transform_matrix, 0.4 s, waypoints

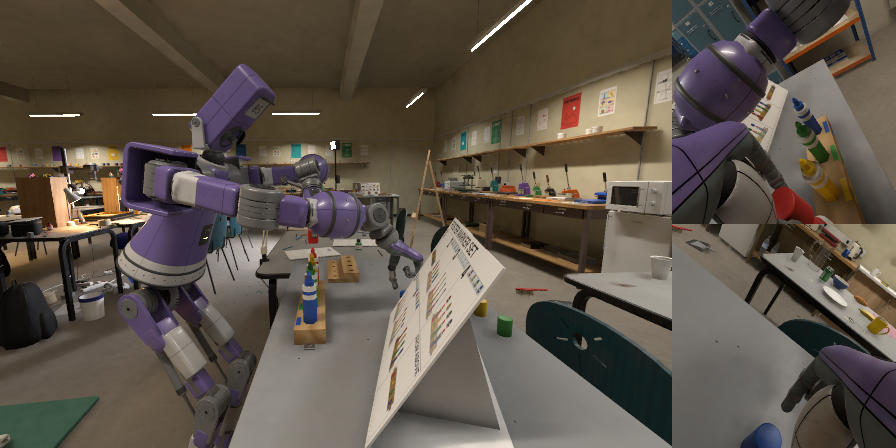R 698 -71 885, 0 0 -100, 95 31 0, 29, tips 15 17 124, 15 77 125, 7 43 74, -10 40 66. L 422 -36 1021, 1 -1 -100, -48 88 -1, 14, tips 15 -26 124, 15 -65 125, 6 -44 63, -10 -42 56. Base. Camera 642 -903 1181, -17 97 -15, 99 17 -1
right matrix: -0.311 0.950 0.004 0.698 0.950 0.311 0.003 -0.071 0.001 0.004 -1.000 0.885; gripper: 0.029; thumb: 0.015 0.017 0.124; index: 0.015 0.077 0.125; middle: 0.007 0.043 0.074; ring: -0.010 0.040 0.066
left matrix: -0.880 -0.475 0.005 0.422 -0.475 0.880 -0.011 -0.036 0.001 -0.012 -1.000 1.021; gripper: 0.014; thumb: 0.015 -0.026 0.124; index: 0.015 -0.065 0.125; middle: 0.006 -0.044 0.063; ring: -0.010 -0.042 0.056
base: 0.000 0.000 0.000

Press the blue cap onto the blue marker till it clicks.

right matrix: -0.322 0.947 -0.003 0.698 0.947 0.322 0.003 -0.071 0.004 -0.002 -1.000 0.861; gripper: 0.023; thumb: 0.015 0.021 0.124; index: 0.015 0.073 0.125; ring: -0.010 0.040 0.065
left matrix: -0.880 -0.475 0.005 0.422 -0.475 0.880 -0.011 -0.036 0.000 -0.012 -1.000 1.021; gripper: 0.000; thumb: 0.017 -0.044 0.119; index: 0.018 -0.048 0.120
